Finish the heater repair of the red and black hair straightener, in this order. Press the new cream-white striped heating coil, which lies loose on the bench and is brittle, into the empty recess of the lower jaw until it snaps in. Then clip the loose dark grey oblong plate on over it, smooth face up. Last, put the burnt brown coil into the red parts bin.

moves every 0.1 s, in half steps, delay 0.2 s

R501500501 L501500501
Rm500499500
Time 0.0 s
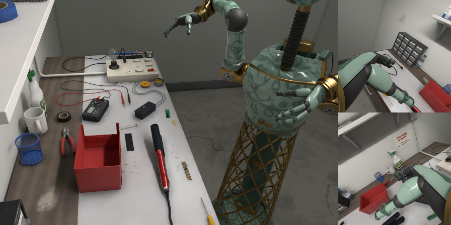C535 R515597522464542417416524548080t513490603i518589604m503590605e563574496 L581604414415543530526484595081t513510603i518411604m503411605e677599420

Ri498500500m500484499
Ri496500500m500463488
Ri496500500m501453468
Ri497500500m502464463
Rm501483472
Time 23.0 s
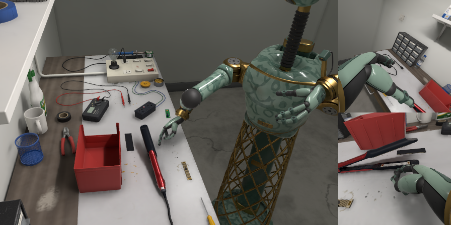C535 R516702484511563424403524505000t528565579i524592602m504534553e530641476 L580604414415543530526484595081t513510603i518411604m503411605e677599420

hold
R500500503
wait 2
R487488505497488500500
R472478507497478500500e485484513
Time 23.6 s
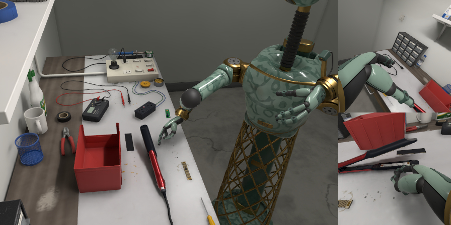C535 R515702484511563424403524505000t528565579i524592602m504534553e530641476 L580604414415543530526484595081t513510603i518411604m503411605e677599420

R462486503500484500500e484476515
R460502496500494500500e490482507
R470512494e496496504
R484516496
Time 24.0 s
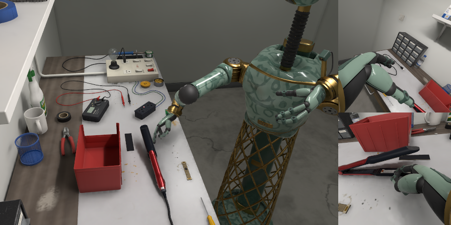C535 R508700485520563425403524494000t528565579i524592602m504534553e527637479 L580604414415543530526484595081t513510603i518411604m503411605e677599420

R496510499
R500502500
hold
hold
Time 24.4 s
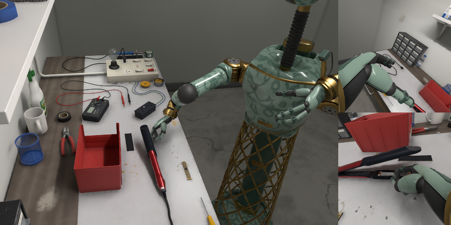C535 R505702484520563425403524494000t528565579i525592602m504534553e526638480 L580604414415543530526484595081t513510603i518411604m503411605e677599420

R504506501i499501499
R506512503
R506514503
R507516501501498499500
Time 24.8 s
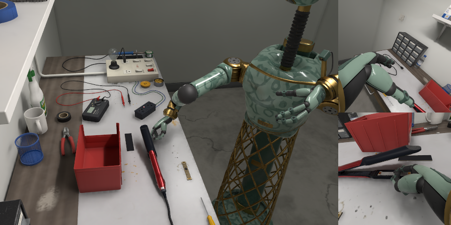C535 R506703484519563424403523494000t528565579i527593601m504534553e526639480 L581604414415543530526484595081t513510603i518411604m503411605e677599420

R507518501i496499501
R506520500i495499501
R503518500i493497502
R501514499503500494500i491496502
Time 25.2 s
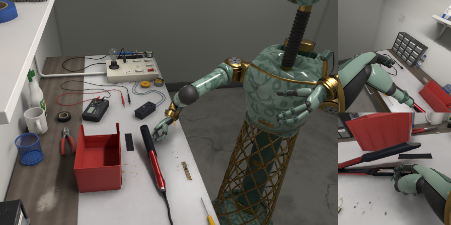C535 R507705484518563424402521493000t528565579i532596599m504534553e526641481 L581604414415543530526484595081t513510603i518411604m503411605e677599420

Ri489495503
Ri488494504
Ri487494503
Ri486492504
R499510499i486493504
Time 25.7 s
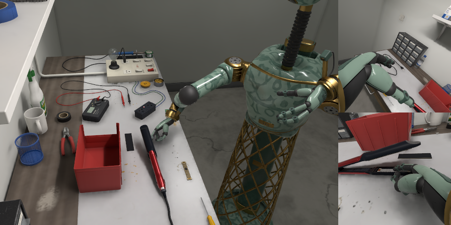C535 R507705484517563424402520494000t528565579i532596600m504534553e526641481 L581604414415543530526484595081t513510603i518411604m503411605e676599420

R496498499i485492504
R493486502i485491504
R489482520i487492503
R485480546i490492502
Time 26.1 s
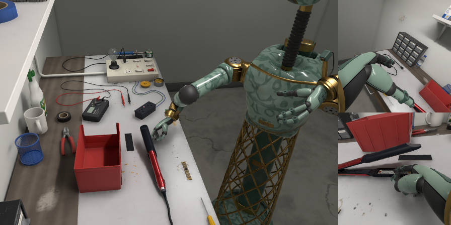C535 R506703484518563425402521494000t528565579i524593602m504534553e526639480 L581604413415543530525484595081t513510603i518411604m503411605e677599420

R479480573i492494501
R472480586i502502499e462490574
R450484574502496504500i508506498e465478574
R428488551503492514500i510507498
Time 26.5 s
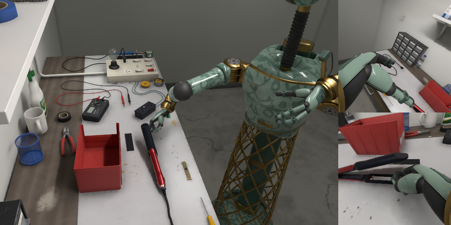C535 R501698498520563425403523494000t528565579i514585604m504534553e520638491 L580604414415543530526484595081t513510603i518411604m503411605e677599420

R411492513504490520500i506505499
R402498482505488524500i503502499
R398500471507486525500
R406500472505488524500
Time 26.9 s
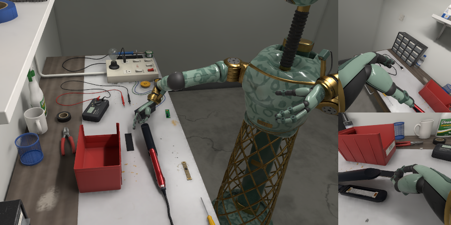C535 R482697503518567428402511486000t528565579i523592602m504534553e517637500 L580604414415543530526484595081t513510603i518411604m503411605e677599420

R443498482501494517500
hold
R500498497500502503500
hold
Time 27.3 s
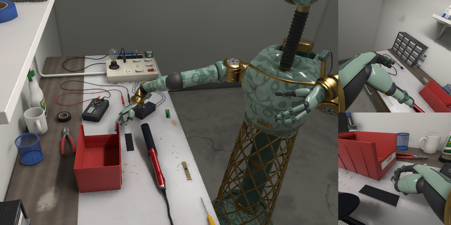C535 R468697499515571431402500480000t528565579i524592602m504534553e516639505 L580604414415543530526484595081t513510603i518411604m503411605e677599420

hold
R503500500t499495507i498500501m500500501
Rt497477520i495499501m501501503
Rt492446527i492498502m501502506
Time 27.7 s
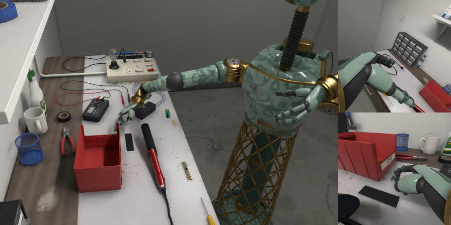C535 R468697499514571431402500480000t528565580i524592602m504534554e516639504 L580604414415543530526484595081t513510603i518411604m503411605e677599420

Rt488436519i492497502m501501505
Rt488447506i494497501m500502506
Rt491467496
Ri498499500
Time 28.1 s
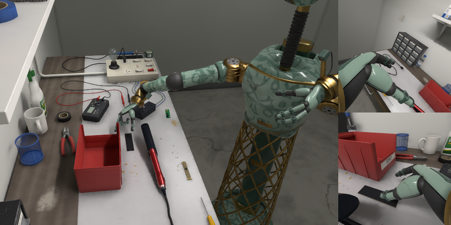C535 R468697499514571431402500480045t517505607i515590604m505535560e516639504 L580604414415543530526484595081t513510603i518411604m503411605e677599420

Rt498493498
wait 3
Rt500504501i500494501
Rt500509500i500486495
Rt500511496i500484489
